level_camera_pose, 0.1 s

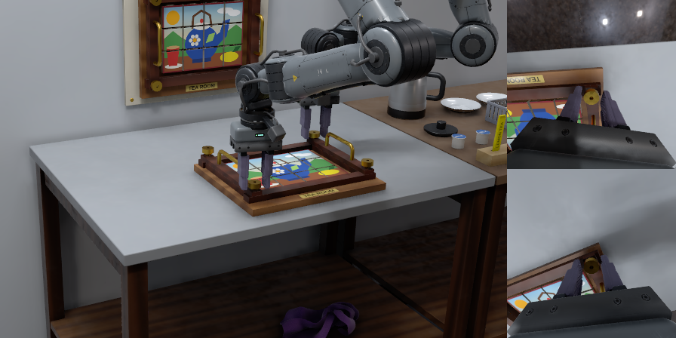R 166 649 1887, 0 100 0, 96 0 29, 36. L 24 648 1567, 0 100 0, -97 0 -26, 36. Base. Camera 707, 1 37 93, 100 -3 0
R542662722500600500596500529036 L506662642500600500403500474036 B500500500

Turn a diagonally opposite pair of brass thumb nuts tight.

R542662722500600500573500569036 L506662642500600500419500442036
